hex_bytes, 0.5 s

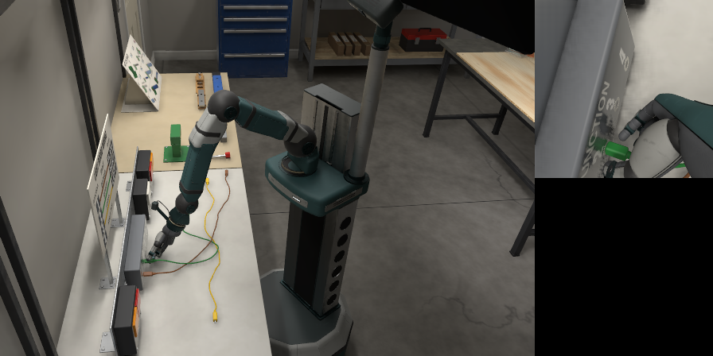R -347 1210 1163, -50 48 -72, -6 81 58, 19, tips 15 23 124, 15 71 125, 6 43 71. Base. Camera 1256, 2 59 81, 100 -4 0

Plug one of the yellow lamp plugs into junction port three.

7227185D2844728678CC080080080080080080080A80180F800800800
